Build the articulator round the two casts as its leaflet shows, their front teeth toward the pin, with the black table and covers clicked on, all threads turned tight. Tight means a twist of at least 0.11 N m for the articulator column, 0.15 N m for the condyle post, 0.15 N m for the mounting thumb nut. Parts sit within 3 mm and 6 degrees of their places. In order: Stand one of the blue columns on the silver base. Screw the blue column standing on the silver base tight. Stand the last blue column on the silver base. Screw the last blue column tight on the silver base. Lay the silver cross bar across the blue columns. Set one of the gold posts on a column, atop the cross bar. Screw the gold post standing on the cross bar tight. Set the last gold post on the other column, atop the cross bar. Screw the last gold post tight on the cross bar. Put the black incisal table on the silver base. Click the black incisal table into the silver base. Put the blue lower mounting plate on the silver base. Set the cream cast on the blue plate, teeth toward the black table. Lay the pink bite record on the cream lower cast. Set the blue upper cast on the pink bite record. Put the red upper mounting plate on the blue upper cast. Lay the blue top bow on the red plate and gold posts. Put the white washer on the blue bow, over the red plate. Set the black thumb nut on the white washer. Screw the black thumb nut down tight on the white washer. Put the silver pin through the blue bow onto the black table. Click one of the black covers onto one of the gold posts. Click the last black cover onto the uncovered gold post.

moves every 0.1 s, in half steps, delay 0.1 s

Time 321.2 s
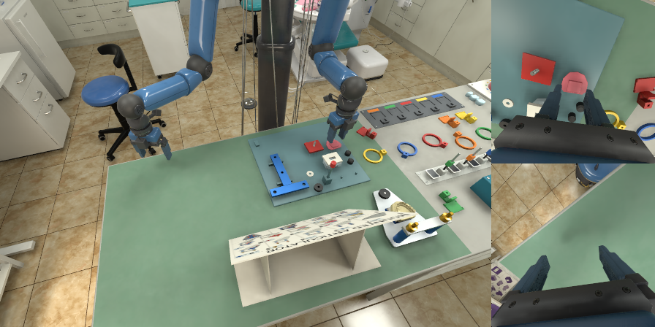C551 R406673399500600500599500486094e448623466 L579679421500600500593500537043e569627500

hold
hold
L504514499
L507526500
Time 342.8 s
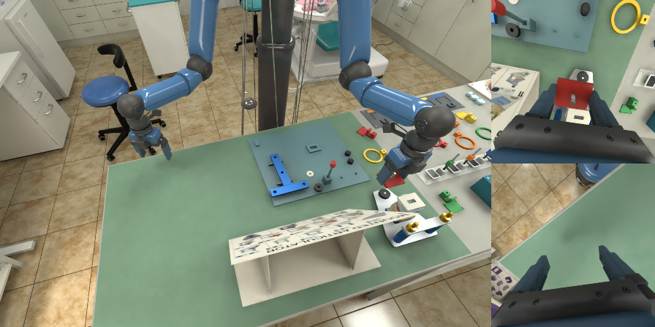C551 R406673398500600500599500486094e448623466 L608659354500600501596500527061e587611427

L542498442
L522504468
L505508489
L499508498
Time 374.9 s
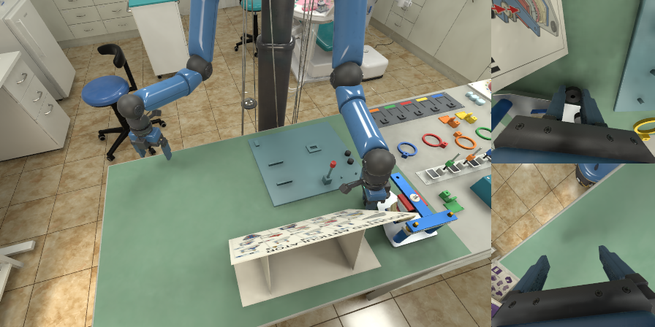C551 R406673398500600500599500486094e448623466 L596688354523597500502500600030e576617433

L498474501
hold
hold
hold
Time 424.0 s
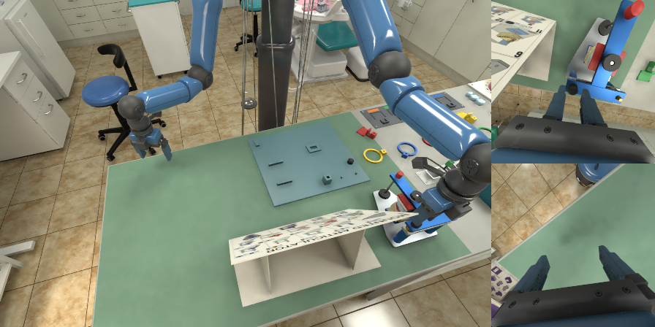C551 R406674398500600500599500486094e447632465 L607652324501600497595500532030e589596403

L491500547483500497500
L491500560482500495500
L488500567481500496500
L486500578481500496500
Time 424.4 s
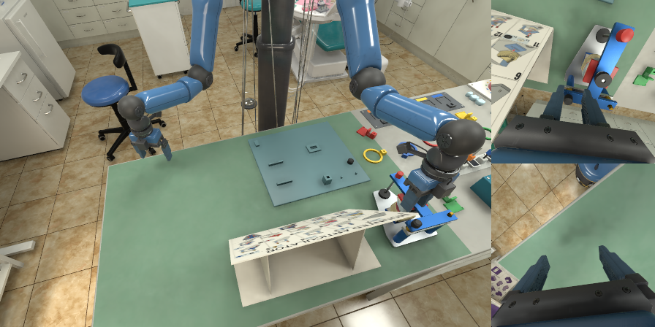C551 R406674398500600500599500486094e447632465 L604652336504599483595502532035e585617421

L482500597482500495500
L479502614488500496500
L477506621
L478520622503500501500
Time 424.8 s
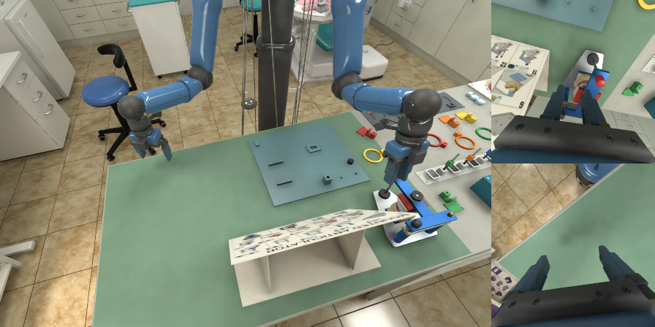C551 R406674398500600500599500486094e447632465 L600652360506596474595502531035e580632444

L476544624511500502500
L476566624519500504500
L476576624526500506500
L480580611529498507500
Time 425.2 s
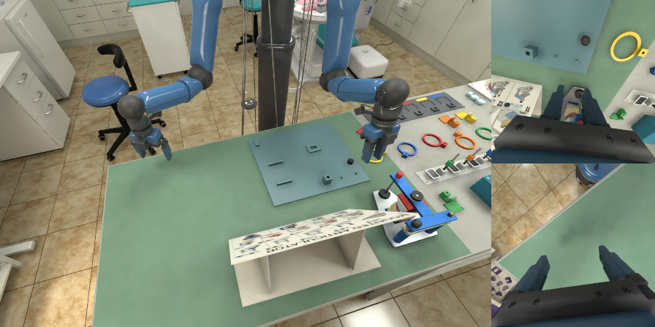C551 R406674398500600500599500486094e447632465 L594665387504599486595501531035e575638467

L485578584526500506500
L490566553518500505500
L495542525509500503500
L497522507
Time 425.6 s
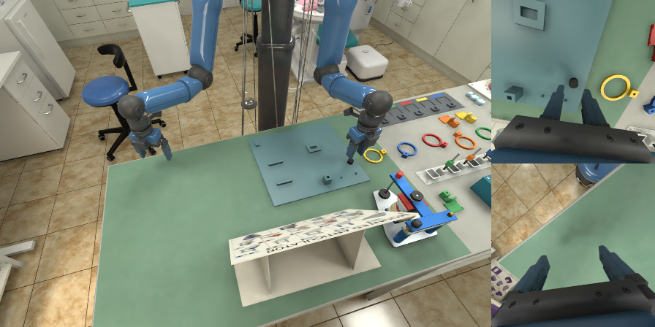C551 R406674398500600500599500486094e447632465 L592679400500600500595500532035e573639475

hold
L500500500
hold
hold
L500514500
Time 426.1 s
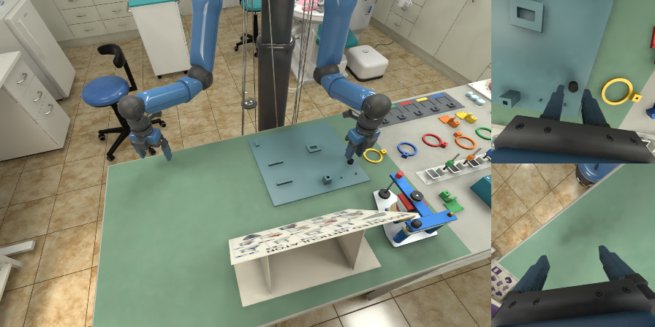C551 R406674398500600500599500486094e447632465 L592680400500600500595500532035e573639475

L502530499
L500536500
L500532500
L500522500
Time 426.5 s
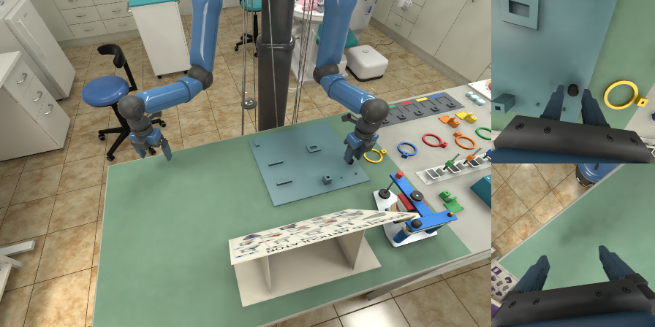C551 R406674398500600500599500486094e447632465 L592686400500600500595500532035e572639477

L501512502
hold
L500500500
L500500500500500500477
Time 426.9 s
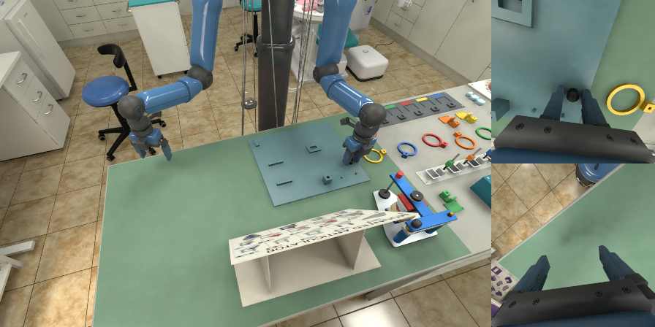C551 R406674398500600500599500486094e447632465 L592688400500600500595500532035e572639477

L500500500
hold
hold
hold
hold
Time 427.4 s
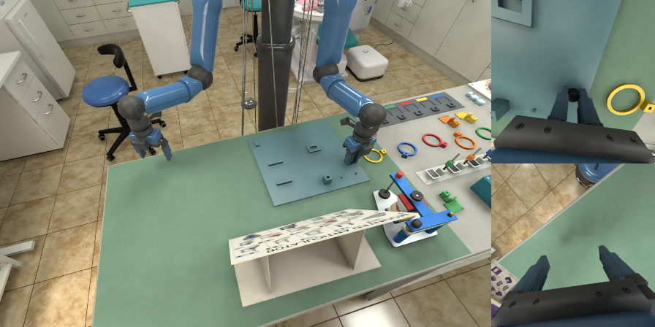C551 R406674398500600500599500486094e447632465 L592688400500600500595500532021e572639477

L500498500
L500494500
L500488500
L500474500
L500464500
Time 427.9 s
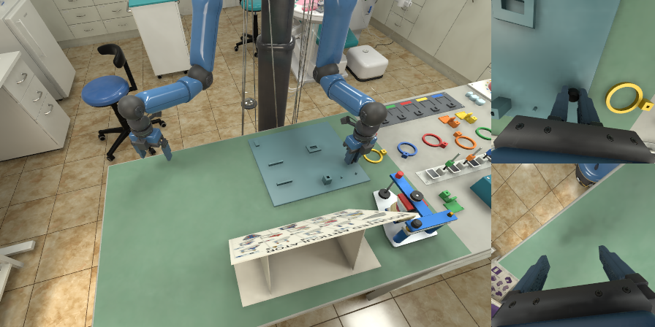C551 R406674398500600500599500486094e447632465 L592685400500600500595500532021e573639477

L500474500
hold
hold
hold
L495492489
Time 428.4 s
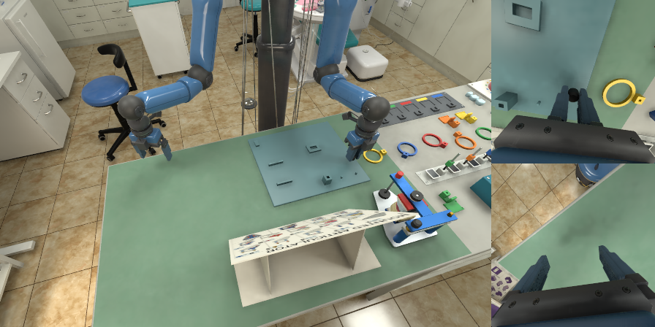C551 R406674398500600500599500486094e447632465 L592682400500600500595500532021e573639476

L489484474
L478472437
L469462402
L469458382
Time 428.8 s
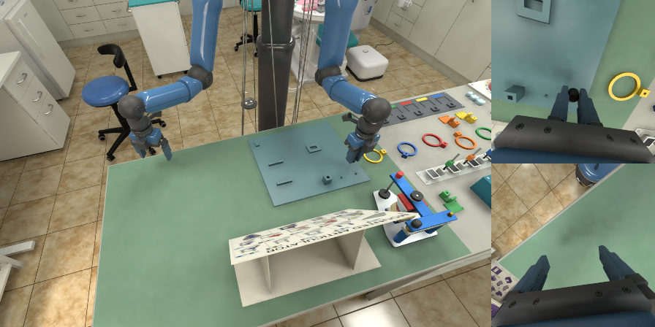C551 R406673399500600500599500486094e447632465 L588677390500600500595500532021e575637463

L479458376
L493456381
L508454392
L525454402
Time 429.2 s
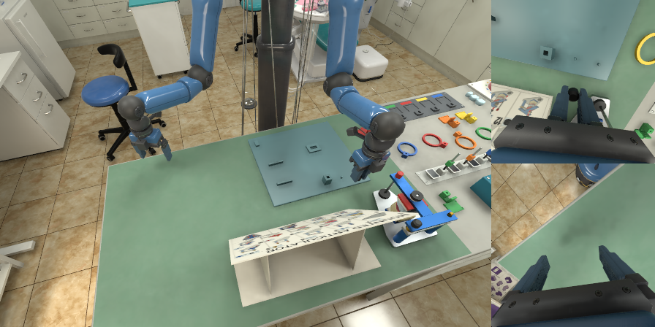C551 R406674398500600500599500486094e447632465 L585668363500600501595500532021e577628437

L541454408
L558454418
L572454428
L588456437
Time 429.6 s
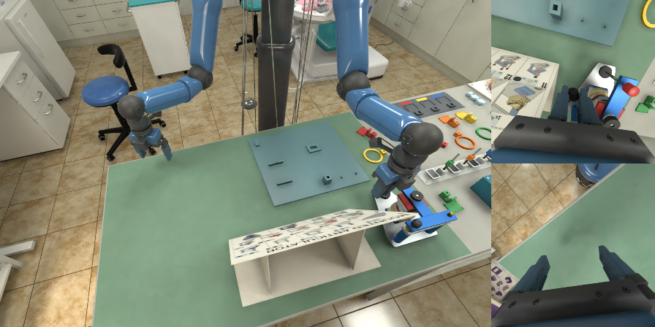C551 R406674398500600500599500486094e447632465 L596658343500600501595500532021e584615418

L602458446
L616466456
L623476466
L606488477
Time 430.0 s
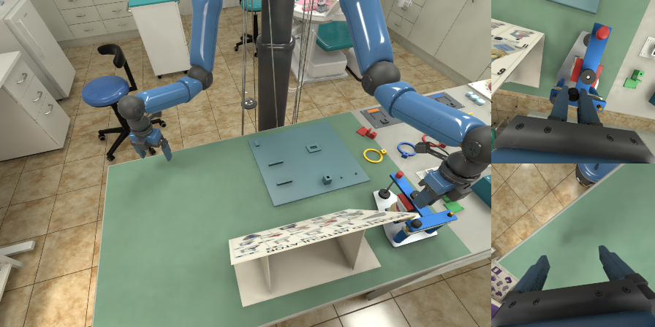C551 R406674398500600500599500486094e447632465 L616651333499600501595500532021e593602409

L579498487
L543506495
L514508500
L500506500
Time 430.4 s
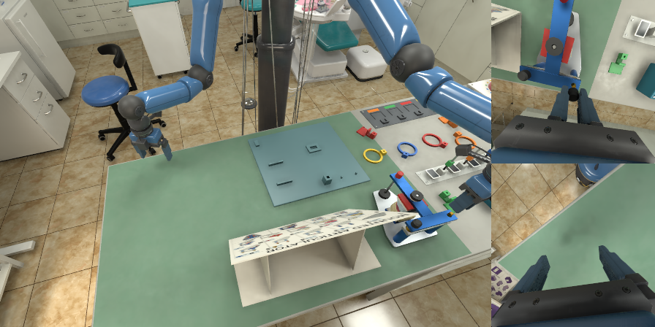C551 R406674398500600500599500486094e447632465 L634650330499600500595500532021e603589403

hold
hold
hold
L501502502
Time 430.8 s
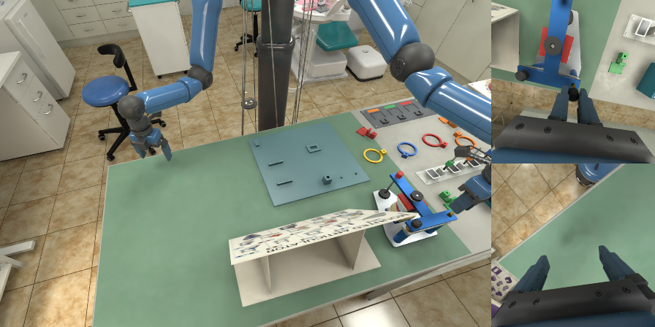C551 R406674398500600500599500486094e447632465 L634651330500600500595500532021e603589404

R500508500e500510500 L501508502e500510500
R500520500e500522500 L500518500e500522500
R500524500e500526500 L500522500e500526500
R500514500e500516500 L500514500e500516500
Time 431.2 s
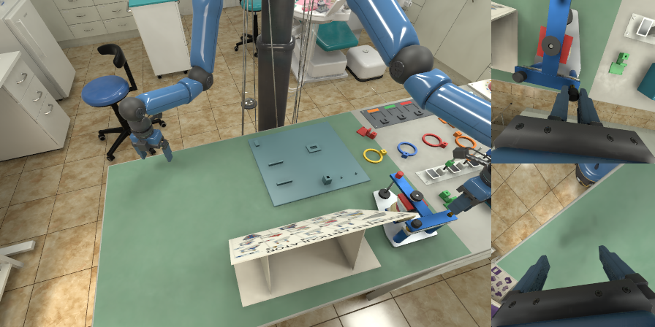C551 R406677398500600500599500486094e447636465 L634654330500600500595500532021e603593404

hold
L500500500
hold
hold
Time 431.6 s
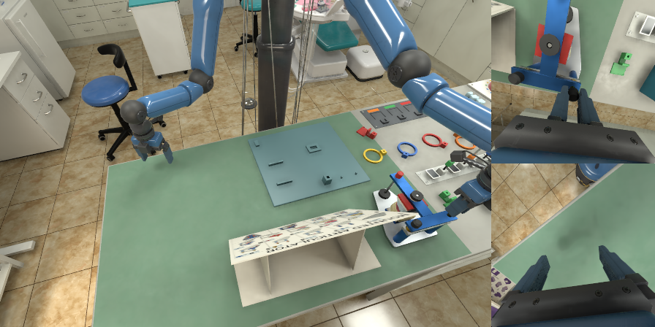C551 R406678398500600500599500486094e447636465 L634655330500600500595500532021e603593403

hold
L500506500
L500510500
L500508500499500498500
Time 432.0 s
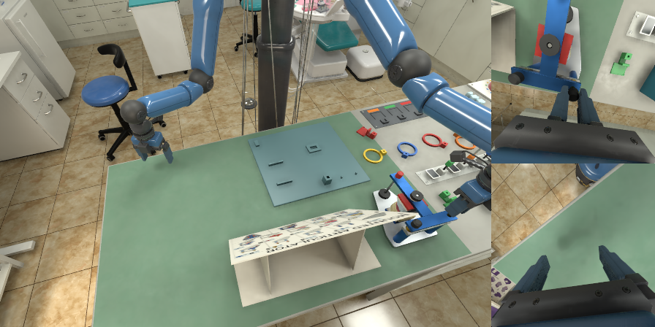C551 R406678398500600500599500486094e447636465 L634656330500600500595500532021e603593403

L500504500
L500504500
L500504500
L500506500
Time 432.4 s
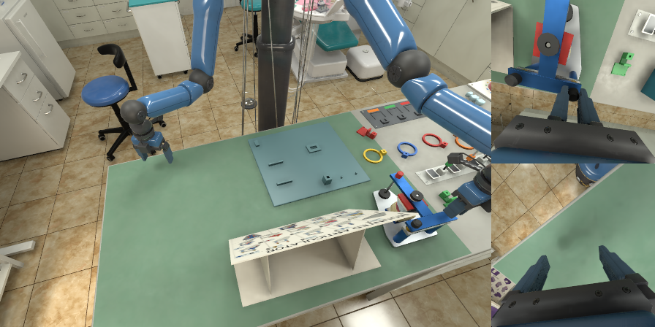C551 R406678398500600500599500486094e447636465 L634657329501600500595500532021e603593403

L500506500
hold
hold
L500504500
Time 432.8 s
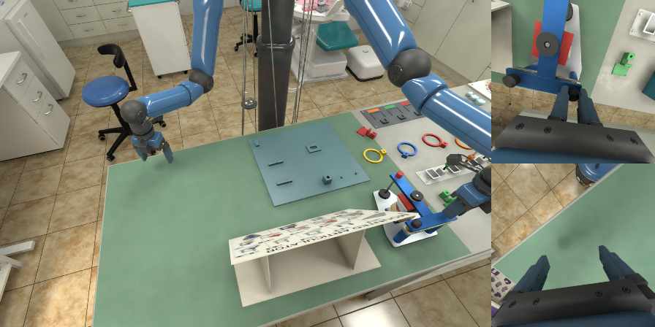C551 R406678398500600500599500486094e447636465 L634658329501600500595500532021e603593403

L500510500
L500512500
L500514500
L500520500
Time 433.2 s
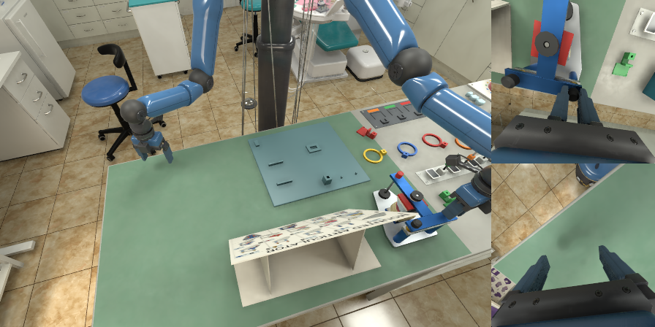C551 R406678399500600500599500486094e447636465 L634659329501600499595499532021e603592403

L500524500
hold
hold
hold
L500518500
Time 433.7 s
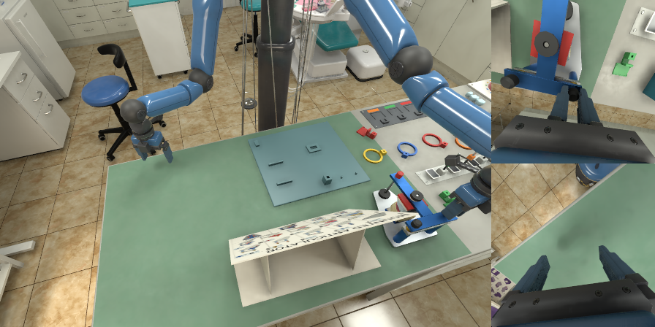C551 R406678399500600500599500486094e447636465 L634659329501600499595499532021e603591403

R502500496 L500514500
L500508500
L500504500
L500500500
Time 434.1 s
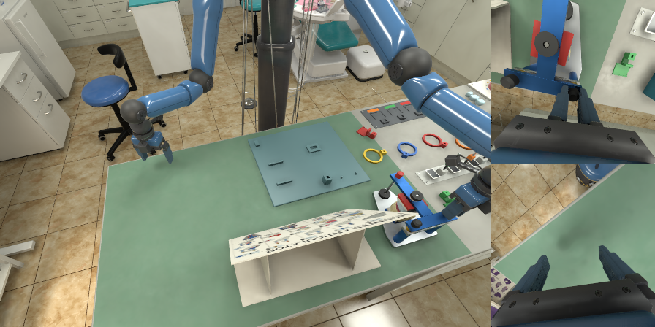C551 R406678399500600500599500486094e447636465 L634659329501600499595500532021e603593403

L500496500
L500494500
hold
hold
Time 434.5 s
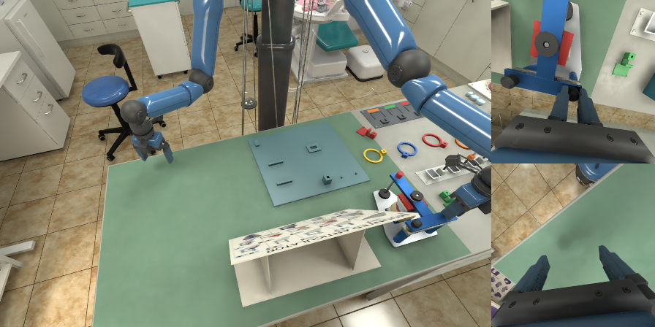C551 R406678398500600500599500486094e447636465 L634659329501600500595500532021e603593403

L500494500500500500510
L500494500500500500509
hold
hold
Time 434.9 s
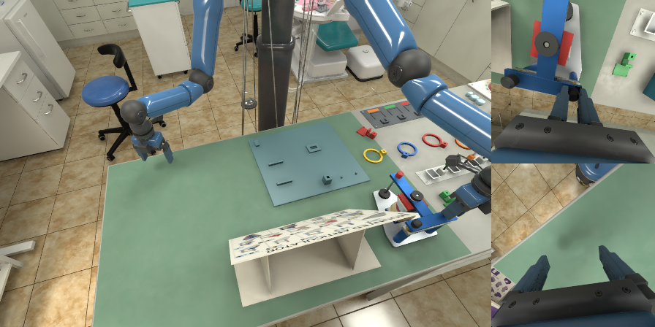C551 R406678398500600500599500486094e447636465 L634659329500600500595500532025e603593403

hold
hold
L499500503
L499484503
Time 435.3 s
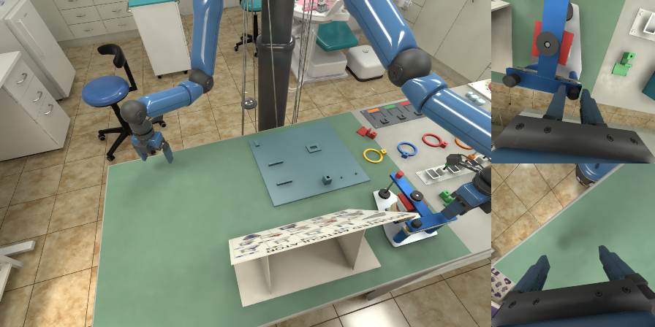C551 R406678398500600500599500486094e447636465 L634658330500600500595500532030e603593403

L500464500
L500454500
L498456501
L498474501
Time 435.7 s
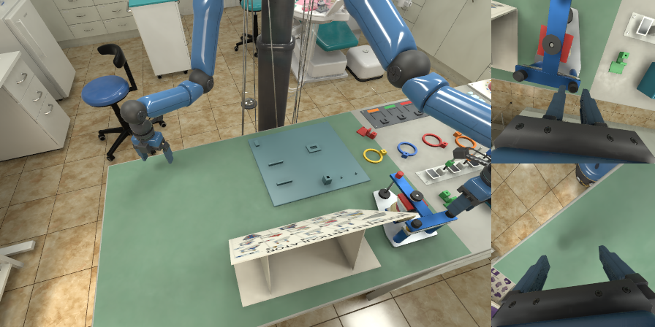C551 R406678398500600500599500486094e447636465 L634649329501600500595500532030e603594404

hold
hold
hold
L497484509496500498540
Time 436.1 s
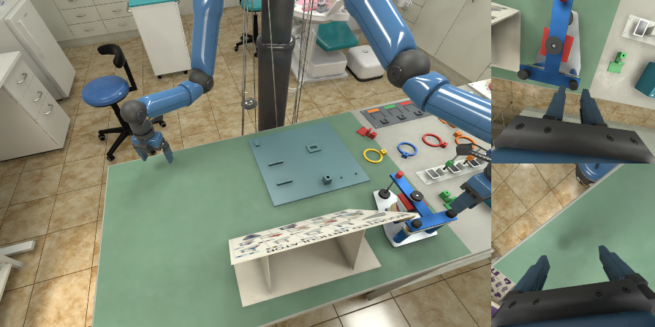C551 R406678398500600500599500486094e447636465 L634649329500600500595500532030e603593403

L492470520491500497540
L484476533487502495540
L480488545484502494540
L477496550481502494540
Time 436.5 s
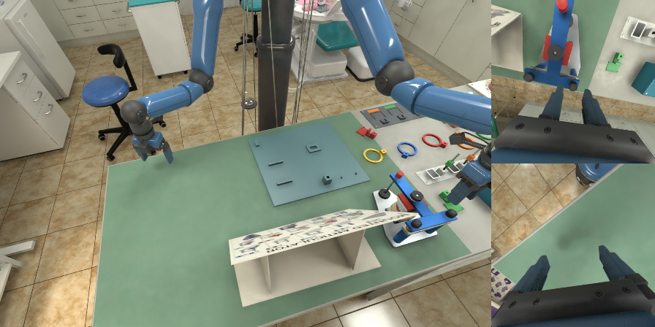C551 R406678398500600500599500486094e447636465 L631644336504599490595499531051e599609413

L474496557480504492529
L466498570478504493500
L461500583477504494500
L455500597478506493500
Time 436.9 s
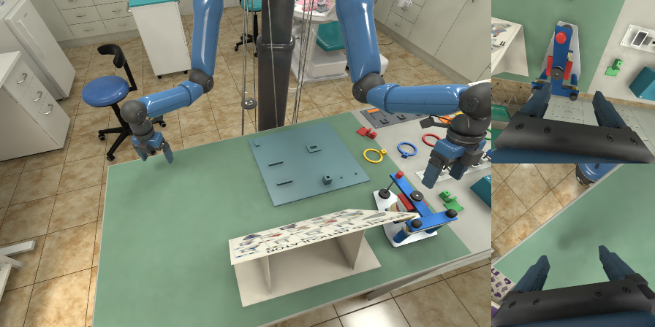C551 R406678398500600500599500486094e447636465 L623643351509596472596499529080e591627431

L450498610481506494500
L446500615485506496500
L446502615490506500500
L452502599497506502500
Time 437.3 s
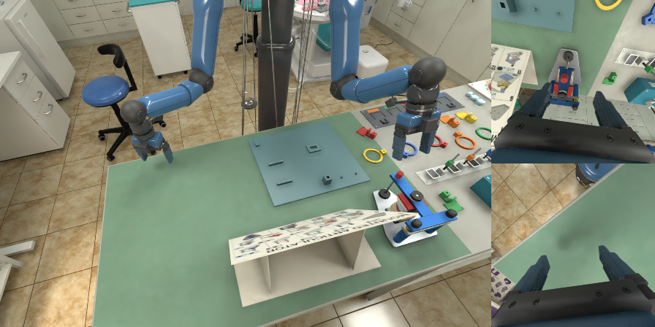C551 R406678399500600500599500486094e447636465 L612643375511591460597499524080e581640456

L463502577
L479506546501502502500
L491512518501502502500
L498510504
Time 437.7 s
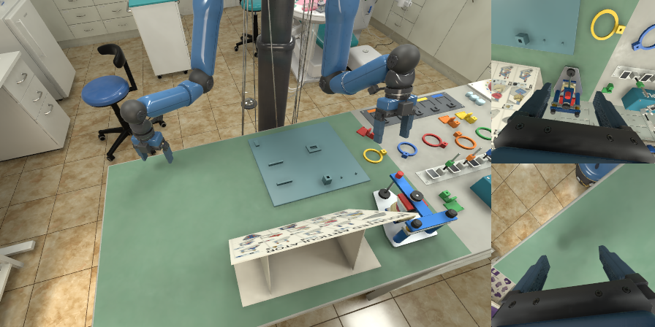C551 R406678399500600500599500486094e447636465 L606644386510591460597500522080e577642466

hold
hold
L499500503
hold
hold
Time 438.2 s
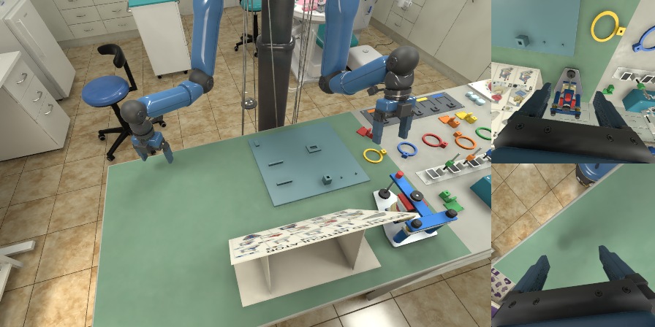C551 R406678398500600500599500486094e447636465 L606644387509591460597500522080e577642467

hold
hold
hold
hold
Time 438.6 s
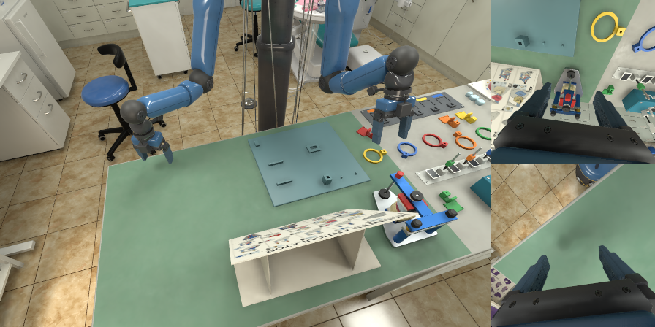C551 R406678398500600500599500486094e447636465 L606644387509591460597500522080e577642467

hold
hold
hold
hold
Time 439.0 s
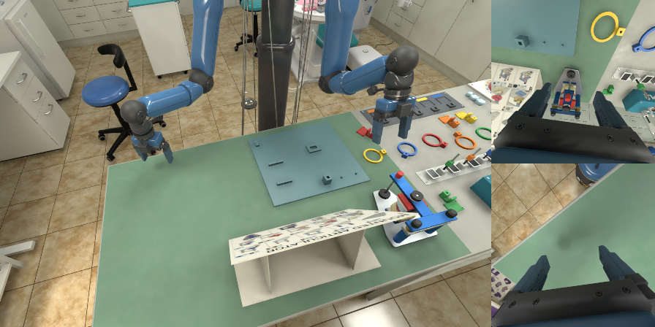C551 R406678398500600500599500486094e447636465 L606644387509591460597500522080e577642467

done
